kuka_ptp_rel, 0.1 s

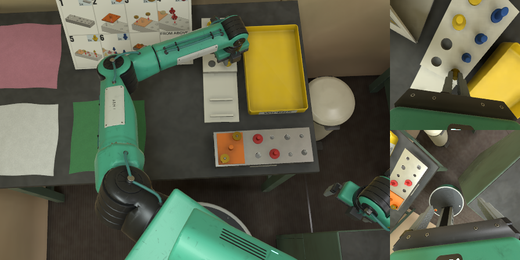R joints 77 56 -78 136 -94 96 -101, 398 -215 1094, 0 0 -100, 0 -100 0, 110. L joints 54 41 -64 79 65 -86 91, 652 318 896, 0 0 -100, 86 -51 0, 12. Torso joints 757. Base. Camera 88 72 2221, 21 15 -97, 57 -82 0

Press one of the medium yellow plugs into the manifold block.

R: PTP_REL {A1 0.12, A2 0.00, A3 0.09, A4 0.00, A5 0.18, A6 0.08, A7 0.01}
L: PTP_REL {A1 1.03, A2 0.58, A3 -0.10, A4 1.09, A5 0.79, A6 -1.04, A7 0.51}
L: GRIP(0.0)
SET_torso({t1 -1.1})
